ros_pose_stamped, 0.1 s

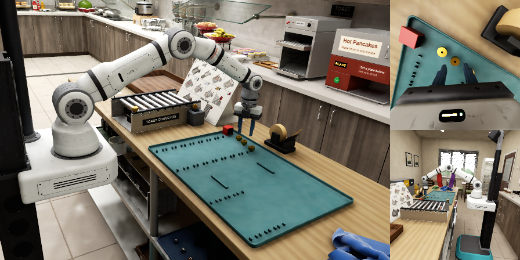R 755 -43 68, 0 0 -100, 58 -82 0, 40. Base. Camera -152 -1054 635, 50 77 -39, 85 -52 6
pose: {position: {x: 0.7548, y: -0.0430, z: 0.0675}, orientation: {x: -0.953, y: -0.304, z: -0.002, w: 0.000}}
gripper: {position: 0.0401}
base: {forward: 0.0000, left: 0.0000, turn_left: 0.000}

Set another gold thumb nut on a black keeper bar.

pose: {position: {x: 0.7559, y: -0.0431, z: 0.0437}, orientation: {x: -0.953, y: -0.303, z: -0.002, w: 0.001}}
base: {forward: 0.0001, left: 0.0000, turn_left: 0.000}
